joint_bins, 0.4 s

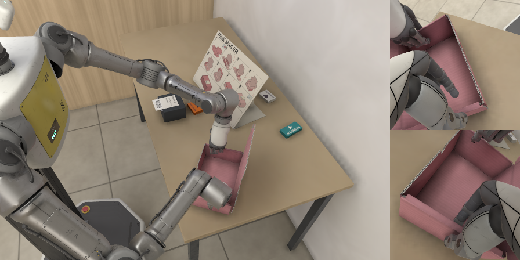R joints 38 31 -49 92 60 -68 -19, 608 -101 846, -11 -13 -99, 33 93 -16, 0, tips 17 39 133, 18 57 132, 7 50 67, -11 47 61. L joints 46 27 -42 85 68 -92 -48, 630 128 905, -2 33 -95, 17 93 32, 16, tips 15 -28 134, 17 -73 135, 7 -47 80, -11 -44 72. Torso joints 840. Base. Camera 519 -635 1884, 3 66 -75, 100 -4 0

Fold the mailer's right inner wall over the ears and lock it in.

128 128 128 128 128 128 128 0 128 128 128 128 128 128 128 128 128 128 128 128 87 130 164 185 105 170 199 17 128 125 128 128 133 128 128 128 128 128 128 128 128 128 128 128
